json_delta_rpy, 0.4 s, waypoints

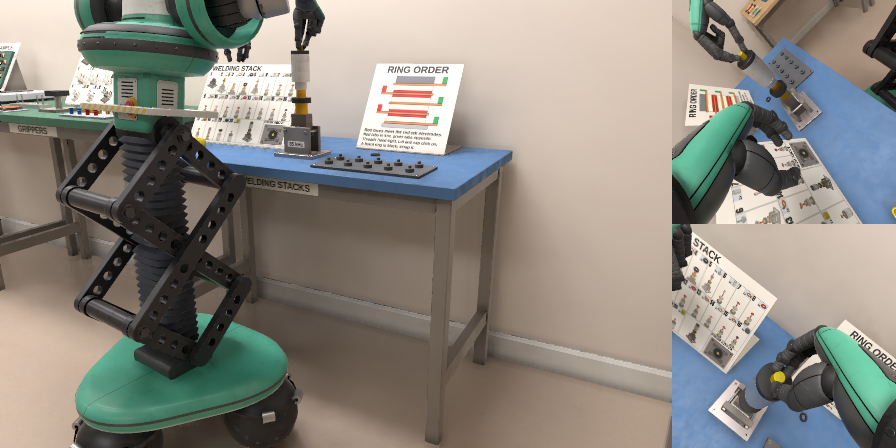R 470 -48 1078, -5 18 -98, 94 35 1, 10, tips 15 34 124, 25 59 125, 6 59 125, -10 43 56, -22 42 51. L 456 216 1041, 0 0 -100, 0 100 0, 36, tips 15 -21 124, 24 -73 126, 6 -72 125, -10 -40 66, -21 -39 60. Base. Camera -790 -1147 1049, 76 58 -30, 61 -79 -1

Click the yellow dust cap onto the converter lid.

{"right": {"position": {"x": -0.4, "y": -0.1, "z": 0.6}, "rotation": {"roll": -0.1, "pitch": 0.4, "yaw": 0.0}, "grip": 0.19, "thumb": {"thumb_x": -0.2, "thumb_y": -4.7, "thumb_z": 0.2}, "index": {"index_x": -0.6, "index_y": 5.2, "index_z": 0.1}, "middle": {"middle_x": 0.0, "middle_y": 6.2, "middle_z": 0.1}, "ring": {"ring_x": -0.1, "ring_y": 0.3, "ring_z": -0.2}, "little": {"little_x": 0.7, "little_y": -0.9, "little_z": 0.7}}, "left": {"position": {"x": -0.5, "y": -0.7, "z": -0.3}, "thumb": {"thumb_x": -0.1, "thumb_y": 0.2, "thumb_z": 0.0}, "ring": {"ring_x": 0.0, "ring_y": -0.1, "ring_z": -0.2}, "little": {"little_x": 0.3, "little_y": 0.0, "little_z": 0.0}}, "base": {"forward": 0.0, "left": 0.5, "turn_left": 0.0}}
